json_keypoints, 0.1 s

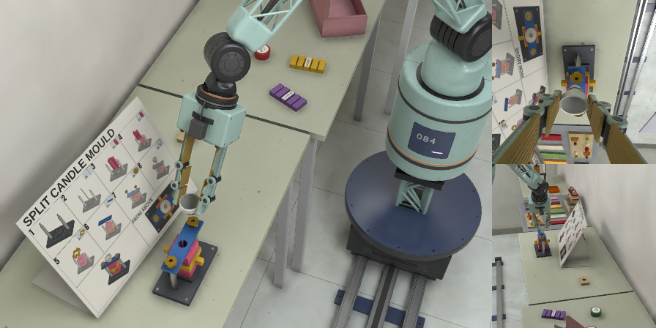R 814 -467 212, 46 -8 -88, 17 99 0, 47. Base. Camera 1635 -8 1419, -61 -24 -76, -37 93 0
{"arm": {"points": [758.5, -456.7, 318.0, 808.5, -499.4, 212.2, 820.0, -433.6, 212.2]}, "base": [0.0, 0.0, 0.000]}

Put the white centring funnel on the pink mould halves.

{"arm": {"points": [801.1, -455.4, 321.6, 854.1, -495.2, 217.1, 864.4, -435.8, 217.2]}, "base": [0.1, 0.0, 0.000]}
